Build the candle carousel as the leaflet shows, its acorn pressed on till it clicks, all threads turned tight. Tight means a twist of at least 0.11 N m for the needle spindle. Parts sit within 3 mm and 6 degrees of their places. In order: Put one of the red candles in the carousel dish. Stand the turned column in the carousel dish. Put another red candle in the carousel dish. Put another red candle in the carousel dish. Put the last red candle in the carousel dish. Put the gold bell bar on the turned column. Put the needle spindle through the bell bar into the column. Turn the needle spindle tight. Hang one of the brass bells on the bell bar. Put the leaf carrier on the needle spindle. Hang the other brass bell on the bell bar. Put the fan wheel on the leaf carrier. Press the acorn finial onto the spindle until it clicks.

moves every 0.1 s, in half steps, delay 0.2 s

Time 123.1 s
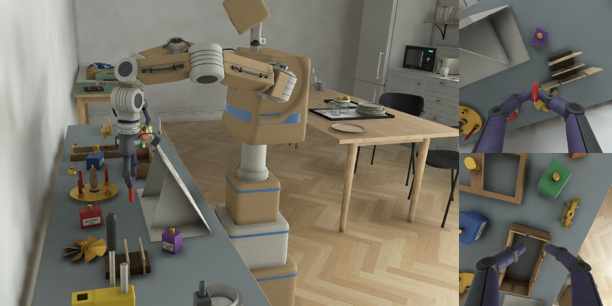C519 R403632720500600500589500546031t500476646i500523646e448543743 L427620526500600500493500400007t500511646i500488646e480536527

B505489421
B504489423
B504490429
B504491437
B503492445
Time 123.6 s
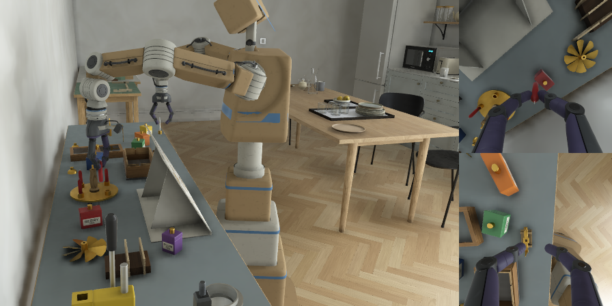C519 R427632756500600499598500521031t500476646i500523646e476543767 L398619563500600500466500406007t500511646i500488646e449536549

B503494458
B502496470
B501497483
hold
hold
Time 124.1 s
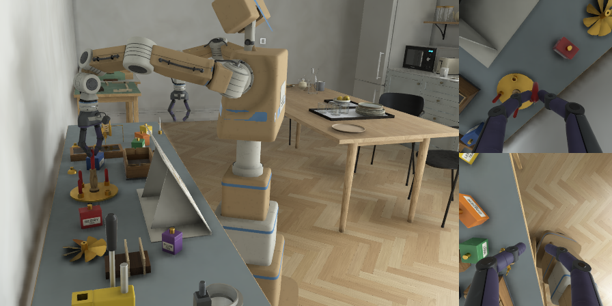C519 R442632772500600499600500507031t500476646i500523646e492543775 L387620584500600500453500411007t500511646i500488646e436536563

hold
hold
hold
L504498502
L508504514
